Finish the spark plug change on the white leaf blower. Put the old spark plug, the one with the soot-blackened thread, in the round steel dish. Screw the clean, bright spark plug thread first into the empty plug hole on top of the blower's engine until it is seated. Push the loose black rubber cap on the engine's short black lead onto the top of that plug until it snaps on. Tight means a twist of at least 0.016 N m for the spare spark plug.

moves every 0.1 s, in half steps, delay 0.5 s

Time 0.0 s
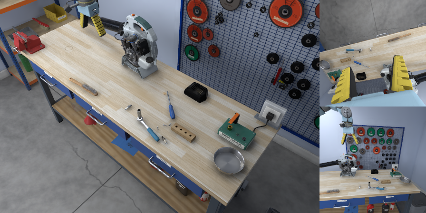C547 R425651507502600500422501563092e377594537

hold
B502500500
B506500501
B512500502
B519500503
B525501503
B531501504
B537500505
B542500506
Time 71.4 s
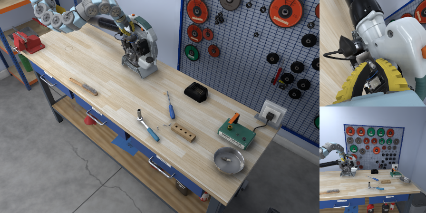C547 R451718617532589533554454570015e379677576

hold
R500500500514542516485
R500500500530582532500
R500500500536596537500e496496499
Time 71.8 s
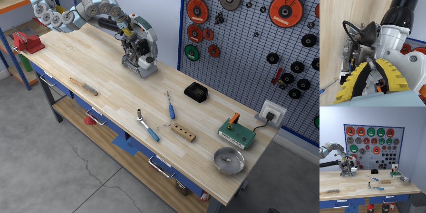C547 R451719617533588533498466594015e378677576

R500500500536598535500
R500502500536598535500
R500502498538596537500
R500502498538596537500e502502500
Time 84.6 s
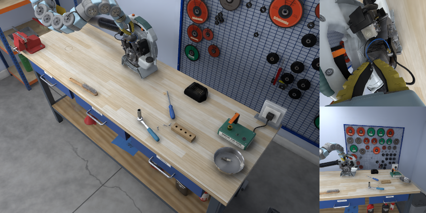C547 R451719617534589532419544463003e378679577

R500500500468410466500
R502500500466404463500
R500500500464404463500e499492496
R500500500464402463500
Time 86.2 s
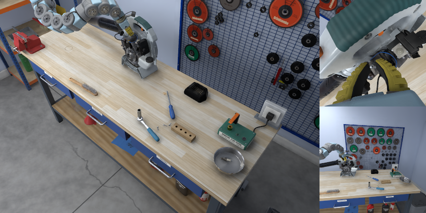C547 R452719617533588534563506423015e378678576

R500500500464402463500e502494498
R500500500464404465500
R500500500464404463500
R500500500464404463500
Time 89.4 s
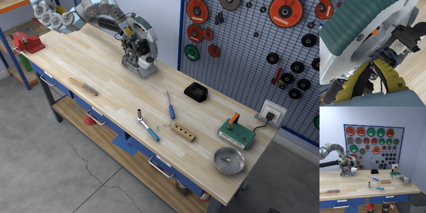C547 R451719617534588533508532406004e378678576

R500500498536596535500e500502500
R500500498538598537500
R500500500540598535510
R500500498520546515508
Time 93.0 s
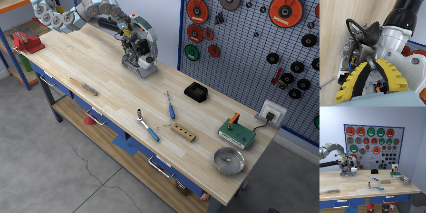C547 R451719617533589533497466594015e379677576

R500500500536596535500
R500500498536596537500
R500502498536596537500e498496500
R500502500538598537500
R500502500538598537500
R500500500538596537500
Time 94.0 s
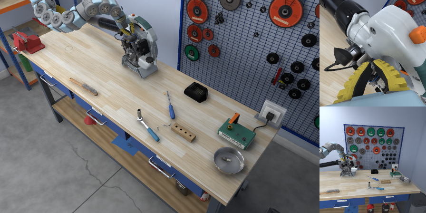C547 R451719617533589533592463508004e379677576

R500500500538594535500e498502498
R500500498536594535500
R500500500536592535500
R500500500536592535500e500500500
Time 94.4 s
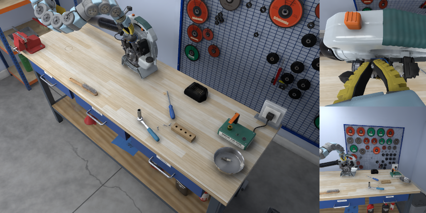C547 R451719617533588533576495435003e378677576

R500500500536592535500
R500500500536592535500
R500500498538594533500
R500500498538596533500e496504498
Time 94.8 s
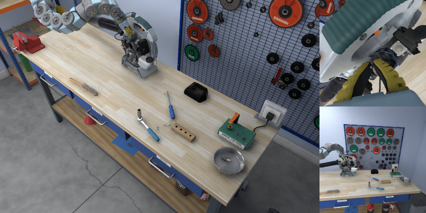C547 R451719617534588533513530406004e378678576

R500500498538598535500
R500500500538598537500
R500500500540596537500e504504501
R500500498540594535510
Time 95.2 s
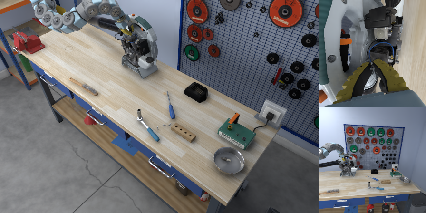C547 R451719617534588532442547433003e378679577

R500500498516540514508
R500500500488460484500
R500500502470414468500
R500500500464404463500e495494495
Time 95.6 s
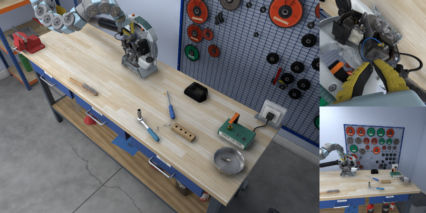C547 R451719617533589532406534505003e379679577

R502500500464404463500
R500500500464404463500
R500500500464404463500
R500500500466406465500e501492494
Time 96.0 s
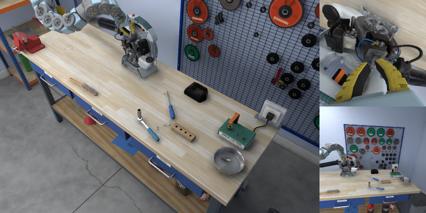C547 R451719617533589532408538492015e379679577

R500500500466408465500
R498500500464408465500
R500500502464408465500
R502500500466408465500
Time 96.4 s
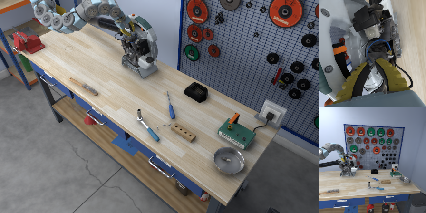C547 R451719617534588533453546425015e378679577

R500500500466408465500e502496498
R498500500464406465500
R500500500462404463500
R500500500464402463500e502494498
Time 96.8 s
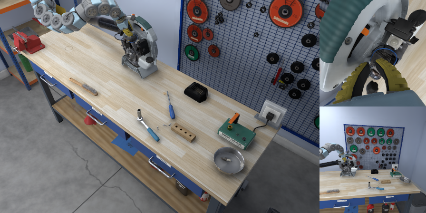C547 R451719617534588533525526407015e378678576

R500500500464404463500
R500500500464404463500
R500500500462404463500
R500500500462404463500
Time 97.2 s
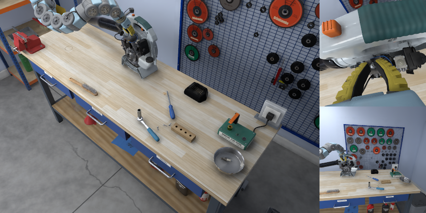C547 R451719617533588534583489446015e378678576

R500500500464404465500e502494498
R500500500464404465500
R500500500464402463500
R498502502464402463500e500498498
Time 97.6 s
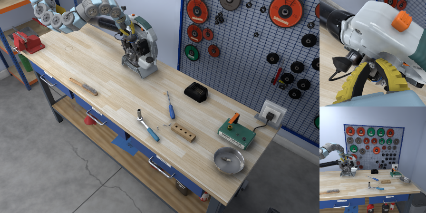C547 R452719617533588533589459521015e378678576

R500500500470422470500
R500500500484462484500
R500500498497490496500
R500500500
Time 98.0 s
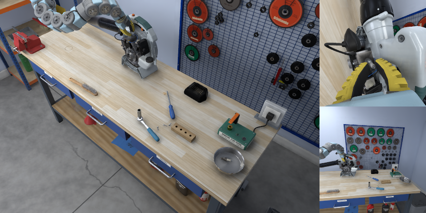C547 R451719617532589533535456583015e379677576

hold
R500500500507520507485
R500500500522558521500
R500500500532586532500e500498500
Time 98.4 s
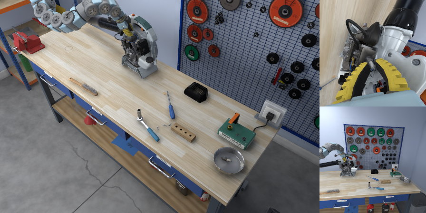C547 R451720617533589533497466594015e378677576

R500500498536594537500
R500502498538596537500
R500502498538598537500
R500500498536598537500e498498500
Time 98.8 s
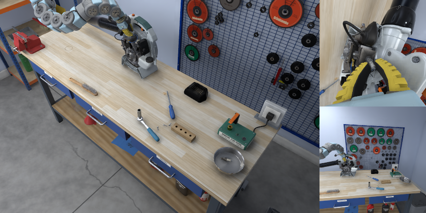C547 R451719617533588533519460590006e378677576

R500500500538598537500
R500500500540598537500
R500500498540596535500e497502496
R500500498538596535500
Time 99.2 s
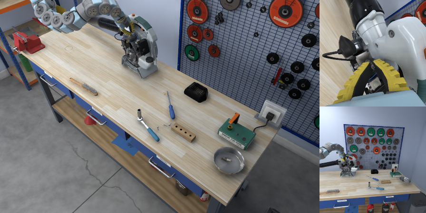C547 R451719617533588533581455539003e378678576

R500500500538598535500
R500500498536596535500
R500500498536594535500e496498498
R500500498536594535500
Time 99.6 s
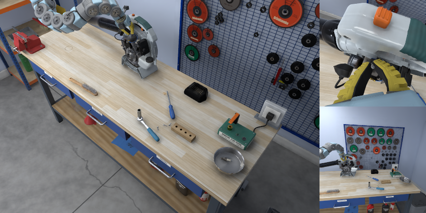C547 R451719617533588533591481462003e379677576

R500500500536592535500
R500500500536592535500
R500500498536592535500e502502500
R500500498538592533500
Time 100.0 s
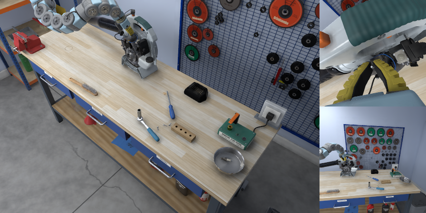C547 R451719617534588533541518411003e378678576

R500500498538596533500
R500500498538596535500e496502498
R500500498538596537500
R500500500538598537500
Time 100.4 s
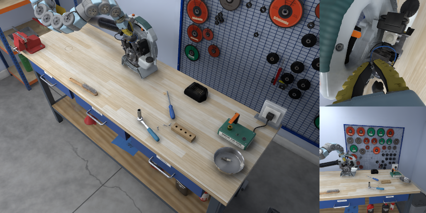C547 R451719617533589532468543415004e379678577

R500500498538598537500
R500500498533580528510e498504498
R500500498508512503508
R500500498483444478500
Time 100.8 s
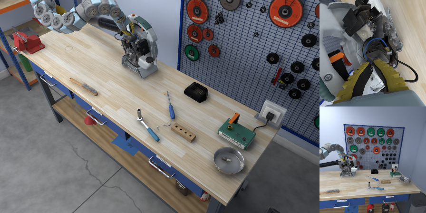C547 R451719617534589532410540483004e378679577

R502500502472416468500
R500500502468410466500
R500498502466410465500e497492496
R500500500466412465500
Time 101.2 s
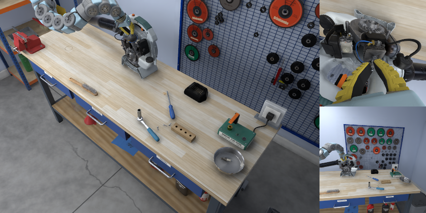C547 R451719617533589532406527522017e379679577

R502500500468412468500
R498500500466410467500
R500498500466410465500e499494496
R500500500468412468500
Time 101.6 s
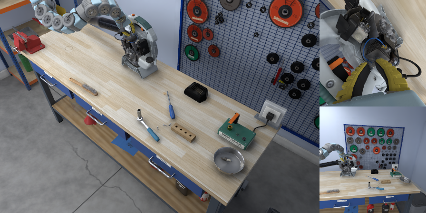C547 R451719617534588533424546454015e378679577

R500500500468412468500
R500500502466412465500
R500500500466412465500e499496496
R500500500470420470505
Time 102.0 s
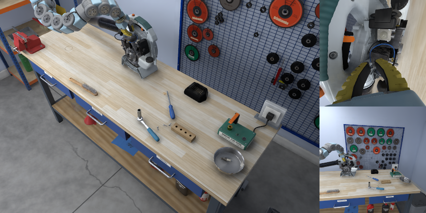C547 R451719617534588533485540410015e378678576

R500500500482452482500
hold
hold
hold
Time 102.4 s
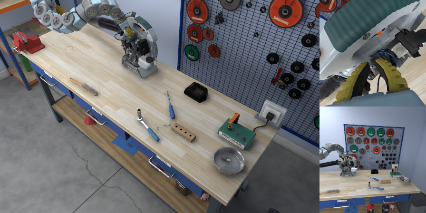C547 R451719617534588534553512416015e378678576

hold
hold
hold
R500500500514538516478
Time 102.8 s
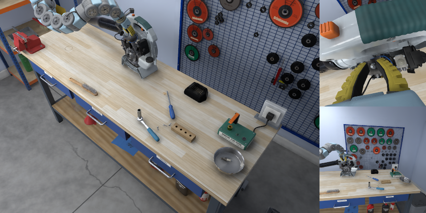C547 R451719617534588534570501429022e378678576

R500500500528578530500e500496500
R500500500534590535500
R500500500534592535500
R500502500534592535500
R500502500536592535500e498500500
R500502500536592535500
R502502502536594535500
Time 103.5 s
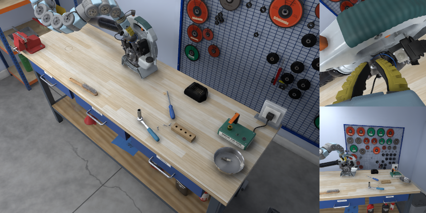C547 R452719617534588533538520410006e378678576

R502502500536594533500
R502502500536594533500e498502500
R500502500536594535500
R500502500532580530510
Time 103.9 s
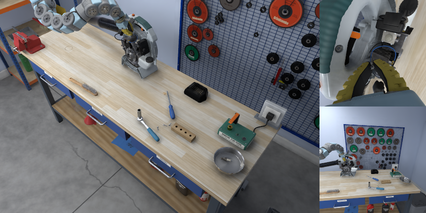C547 R451719617534588533465544417005e378678576

R502502500509516507509
R502502500484448480500
R500500500472416468500
R498500500468408466500e497494494
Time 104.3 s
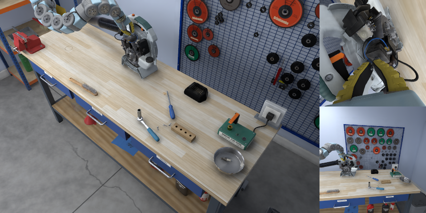C547 R451719617534589531413543474003e378678577

R502498500466408465500
R500500498466408465500
R500500502466408465500
R500500500464408465500e502494498
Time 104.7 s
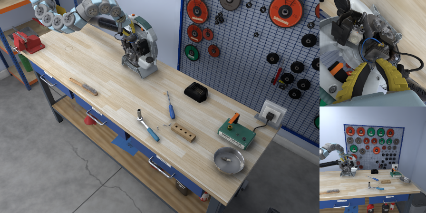C547 R452720617534588532415544469016e378679577

R500500500464408465500
R500500500466408465500
R500498502466408465500
R500498500468414468504e502496498
